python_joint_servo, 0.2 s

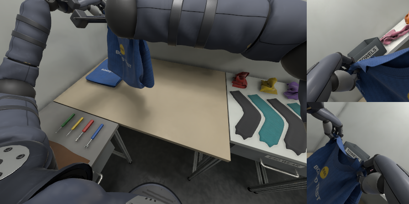R joints 115 -10 -87 84 44 -75 84, 525 248 444, 53 21 -82, 76 30 57, 0, tips 17 65 111, 24 75 129, 4 68 125, -13 72 122, -27 74 109. L joints 65 64 -24 85 80 -60 -7, 639 433 446, 54 -15 -82, -79 23 -57, 0, tips 20 -65 112, 24 -82 128, 3 -75 127, -13 -72 122, -28 -74 109. Torso joints 695. Base. Head 20 49. Camera 121 26 604, 62 23 -75, 34 -94 0
right.servo_j([2.002, -0.178, -1.515, 1.473, 0.762, -1.312, 1.463])
right.gripper.move(0.000)
right.move_thumb(0.017, 0.065, 0.111)
right.move_index(0.024, 0.075, 0.129)
right.move_middle(0.004, 0.068, 0.125)
right.move_ring(-0.013, 0.072, 0.122)
right.move_little(-0.027, 0.074, 0.109)
left.servo_j([1.141, 1.109, -0.425, 1.486, 1.388, -1.050, -0.116])
left.gripper.move(0.000)
left.move_thumb(0.020, -0.065, 0.112)
left.move_index(0.024, -0.082, 0.128)
left.move_middle(0.003, -0.075, 0.127)
left.move_ring(-0.013, -0.072, 0.122)
left.move_little(-0.028, -0.074, 0.109)
torso.move(0.695)
base.move(0.000, 0.000, 0.000)
head.move(0.351, 0.852)

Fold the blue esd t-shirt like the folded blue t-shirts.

right.servo_j([2.001, -0.180, -1.515, 1.468, 0.762, -1.311, 1.461])
right.move_thumb(0.020, 0.071, 0.108)
right.move_index(0.022, 0.061, 0.127)
left.servo_j([1.141, 1.108, -0.424, 1.482, 1.391, -1.050, -0.121])
left.move_thumb(0.020, -0.074, 0.106)
left.move_index(0.022, -0.068, 0.127)
left.move_middle(0.004, -0.068, 0.125)
left.move_ring(-0.013, -0.071, 0.122)
left.move_little(-0.027, -0.074, 0.110)
base.move(-0.001, 0.000, 0.000)
head.move(0.350, 0.852)
